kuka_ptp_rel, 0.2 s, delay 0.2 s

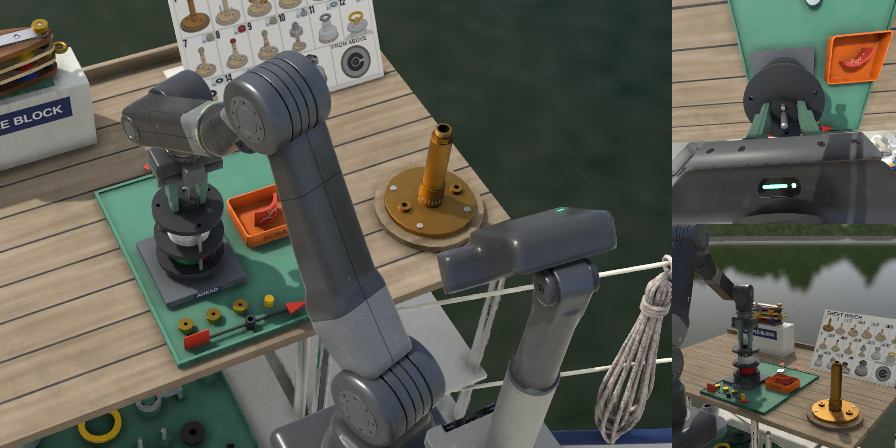R joints -17 40 82 0 57 17, 576 88 184, 1 0 -100, 0 -100 0, 37. Torso joints 522. Base. Camera -601 515 1580, 56 -34 -76, -46 -89 6

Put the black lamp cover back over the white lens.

GRIP(0.5)
